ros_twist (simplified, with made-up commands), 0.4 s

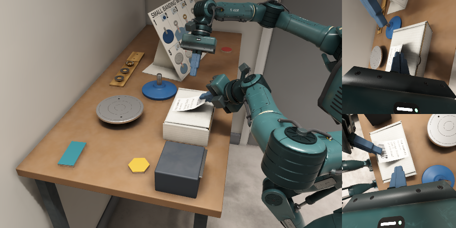R 549 -81 148, 5 52 -85, 100 -8 0, 0. L 495 4 110, 66 -50 -55, -64 0 -77, 0. Base. Camera 421 780 609, 19 -79 -59, -97 -24 1

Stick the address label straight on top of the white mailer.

right_twist: {linear: {x: 0.043, y: 0.182, z: -0.094}, angular: {x: 0.00, y: 0.00, z: 0.00}}
right_gripper: {position: 0.000}
left_twist: {linear: {x: -0.015, y: 0.002, z: -0.047}, angular: {x: 0.00, y: 0.00, z: 0.00}}
left_gripper: {position: 0.000}
cmd_vel: {linear: {x: 0.000, y: 0.000}, angular: {z: 0.000}}
